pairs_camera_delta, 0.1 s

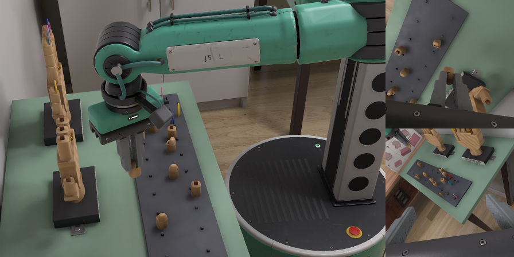R -63 -395 1351, -24 93 -28, -80 -2 61, 110. L -102 54 936, 1 78 62, -86 33 -40, 11. Base. Camera 787, 0 -79 -62

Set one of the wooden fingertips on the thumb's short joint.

R: position x=+0 y=+0 z=+0 rotation rx=-0.1 ry=+0.0 rz=+0.0 | L: position x=-50 y=-16 z=-6 rotation rx=-0.4 ry=+10.7 rz=+9.0 grip=-11 | base forward=+0 left=+0 turn_left=+0.0
